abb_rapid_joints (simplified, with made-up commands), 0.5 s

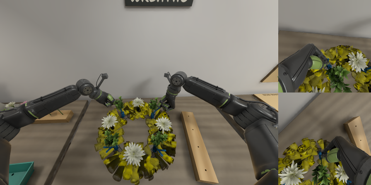R joints 75 40 -73 94 88 -92 130, 478 -116 88, -18 72 -67, 13 -66 -74, 0, tips 12 39 125, 17 48 125, 6 45 65, -10 42 57, -22 41 52. L joints 71 52 -74 102 83 -64 87, 496 135 92, -25 -70 -67, -79 -26 56, 0, tips 16 -40 125, 17 -51 126, 7 -44 69, -10 -41 61, -22 -40 56. Torso joints 406. Base. Camera 108 1 543, 75 0 -66, 0 -100 0
T_ROB_R: MoveAbsJ [74.8,39.7,-73.1,94.2,88.1,-92.1,130.2], v10, fine, tool0;
T_ROB_R: g_MoveTo 0.0;
T_ROB_R: Set_thumb [12.1,39.0,124.7];
T_ROB_R: Set_index [17.1,48.1,124.6];
T_ROB_R: Set_middle [6.4,44.7,64.6];
T_ROB_R: Set_ring [-9.9,41.9,57.5];
T_ROB_R: Set_little [-21.7,41.0,52.4];
T_ROB_L: MoveAbsJ [71.2,52.3,-74.1,102.1,83.2,-63.9,86.6], v10, fine, tool0;
T_ROB_L: g_MoveTo 0.0;
T_ROB_L: Set_thumb [15.7,-40.2,125.1];
T_ROB_L: Set_index [16.6,-51.3,125.6];
T_ROB_L: Set_middle [6.5,-43.7,68.6];
T_ROB_L: Set_ring [-10.2,-41.0,61.0];
T_ROB_L: Set_little [-21.6,-40.0,55.5];
Set_torso [406.3];
Set_base [0.0,0.0,0.0];

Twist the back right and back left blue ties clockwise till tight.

T_ROB_R: MoveAbsJ [75.1,38.5,-73.0,92.3,89.9,-94.2,132.2], v20, fine, tool0;
T_ROB_R: Set_thumb [15.2,46.1,122.7];
T_ROB_R: Set_index [18.1,43.2,122.6];
T_ROB_R: Set_middle [6.4,43.9,65.7];
T_ROB_R: Set_ring [-9.7,42.1,57.8];
T_ROB_R: Set_little [-21.7,41.0,53.4];
T_ROB_L: MoveAbsJ [71.2,52.4,-74.1,102.2,83.2,-63.8,86.5], v10, fine, tool0;
T_ROB_L: Set_thumb [15.7,-47.2,123.0];
T_ROB_L: Set_index [17.6,-45.5,123.6];
T_ROB_L: Set_middle [6.5,-43.8,69.0];
T_ROB_L: Set_ring [-10.5,-41.4,61.2];
T_ROB_L: Set_little [-20.8,-40.2,56.2];
Set_base [-0.2,0.0,0.0];
